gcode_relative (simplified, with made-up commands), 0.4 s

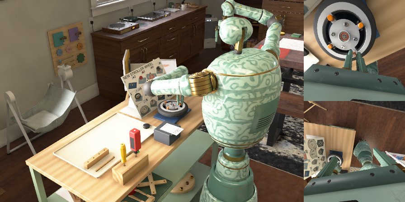R 408 -300 449, 0 0 -100, -74 -67 0, 110. L 424 55 104, 1 1 -100, -45 -90 -1, 13. Base. Camera -917 1149 1050, 74 -48 -47, -56 -83 -3

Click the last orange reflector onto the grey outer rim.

T2 G91 G1 X0.2 Y-0.6 Z-5.2 A0.0 B0.0 C0.0 S0.0
